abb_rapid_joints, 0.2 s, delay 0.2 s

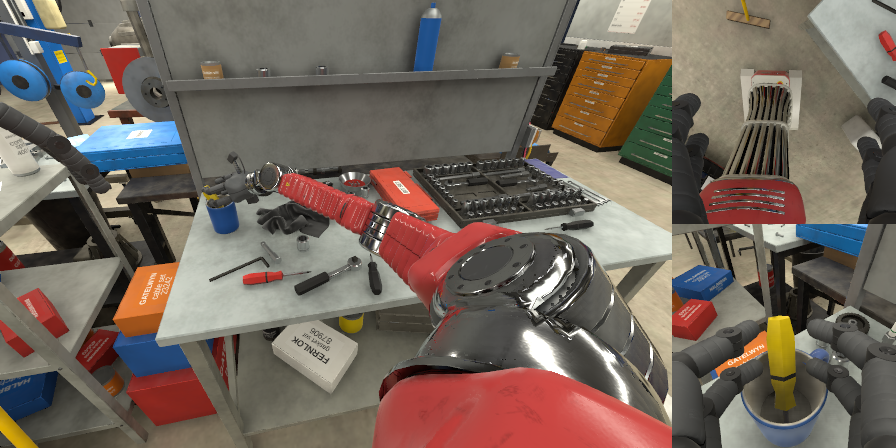R joints 47 47 -31 59 -94 27 -124, 769 -496 128, 92 18 -36, 19 -98 -1, 37, tips 19 -27 146, 18 26 146, -18 26 146, -18 -26 146. L joints 127 -2 -96 67 -55 97 -21, 463 -92 402, 0 0 -100, 0 -100 0, 126, tips 18 74 147, 18 -74 147, -18 -74 147, -18 74 147. Torso joints 465. Camera 76 -73 554, 44 -67 -59, -83 -55 0
T_ROB_R: MoveAbsJ [46.7,46.8,-30.6,59.1,-94.0,27.3,-124.4], vmax, fine, tool0;
T_ROB_R: g_MoveTo 36.9;
T_ROB_R: Set_thumb [18.8,-26.5,146.3];
T_ROB_R: Set_index [18.4,26.4,146.4];
T_ROB_R: Set_middle [-18.4,26.3,146.4];
T_ROB_R: Set_ring [-18.4,-26.4,146.0];
T_ROB_L: MoveAbsJ [127.0,-2.1,-95.9,66.6,-55.5,97.4,-20.9], vmax, fine, tool0;
T_ROB_L: g_MoveTo 126.1;
T_ROB_L: Set_thumb [18.4,74.0,146.6];
T_ROB_L: Set_index [18.4,-74.0,146.6];
T_ROB_L: Set_middle [-18.4,-74.0,146.6];
T_ROB_L: Set_ring [-18.4,74.1,146.5];
Set_torso [465.1];

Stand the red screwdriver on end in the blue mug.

T_ROB_R: MoveAbsJ [42.8,62.1,-34.3,82.5,-106.5,36.4,-97.2], vmax, fine, tool0;
T_ROB_R: g_MoveTo 47.4;
T_ROB_R: Set_thumb [18.8,-31.7,146.3];
T_ROB_R: Set_index [18.4,31.8,146.5];
T_ROB_R: Set_middle [-18.4,32.0,146.5];
T_ROB_R: Set_ring [-18.4,-31.6,146.1];
T_ROB_L: MoveAbsJ [127.0,-2.0,-96.0,66.6,-55.5,97.3,-20.9], vmax, fine, tool0;
